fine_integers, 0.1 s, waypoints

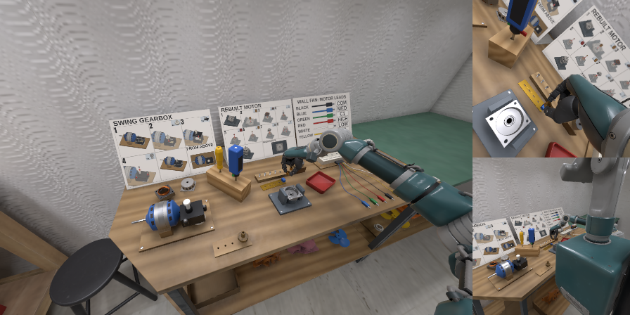R 592 -308 932, 4 2 -100, 83 56 4, 2, tips 15 34 124, 16 59 125, 6 44 69, -10 41 61, -21 40 56. Base. Head -9 36. Camera 140 -19 1364, 80 -12 -59, -16 -99 0
59206,-30842,93221,14623,27530,578,227,1461,3426,12426,1621,5928,12517,636,4379,6893,-955,4104,6134,-2086,4017,5559,0,0,0,-1569,6278

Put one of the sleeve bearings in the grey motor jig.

52497,-30139,93098,15162,27326,611,7,1593,3976,12264,1657,5583,12437,632,4375,6833,-968,4027,6191,-2068,4017,5510,-30,-74,0,-1521,6334
